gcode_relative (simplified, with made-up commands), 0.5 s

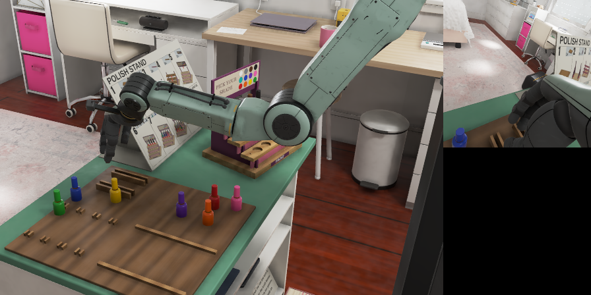R 689 -297 132, 27 4 -96, 16 -99 1, 22, tips 20 36 149, 30 77 150, 8 76 150, -13 48 79. Base. Camera 480 900 803, -6 -87 -48, -100 6 2

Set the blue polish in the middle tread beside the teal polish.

G91 G1 X73.8 Y28.6 Z-18.7 A0.5 B-1.6 C6.9 S21.8
